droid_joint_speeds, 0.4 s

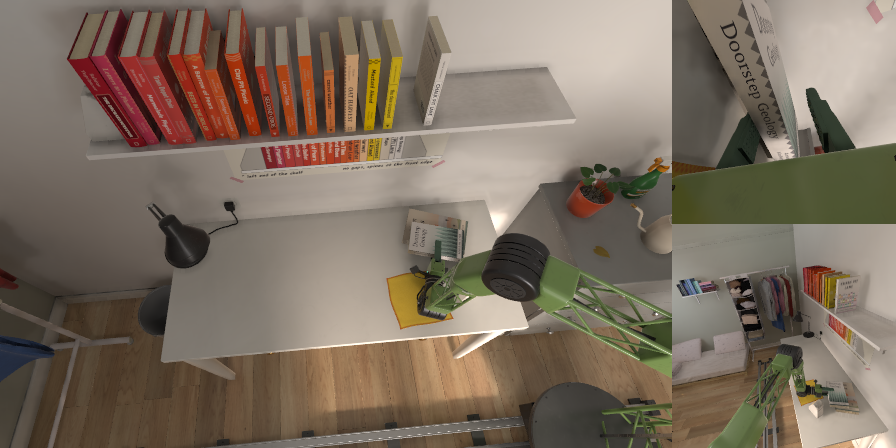R joints 8 81 92 -108 84 -97, 888 -353 823, 18 -98 -7, 1 -7 100, 55. Torso joints 845. Base. Camera 989 369 2093, 20 -46 -87, -93 -37 -2

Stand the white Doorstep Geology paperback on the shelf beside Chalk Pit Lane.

[0.00, 0.00, 0.00, 0.00, 0.00, 0.00, 0.85, 0.000, 0.000, 0.000, 0.000]
